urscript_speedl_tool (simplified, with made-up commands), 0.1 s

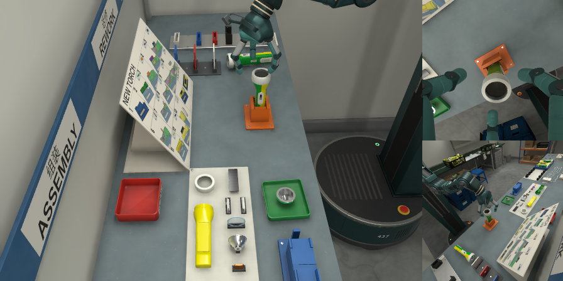R 105 669 961, 0 100 0, 86 0 51, 85, tips 0 -51 152, 44 25 153, -44 25 153. Base. Camera 878, -2 72 70, 100 3 0

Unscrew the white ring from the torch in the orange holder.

speedl(in_tool([0.000, 0.000, 0.000, 0.00, 0.00, 0.00]), a=5)
rq_move(108)
set_thumb([0.000, 0.000, 0.000])
set_index([0.000, 0.000, 0.000])
set_middle([0.000, 0.000, 0.000])
set_base([-0.102, 0.000, 0.01])
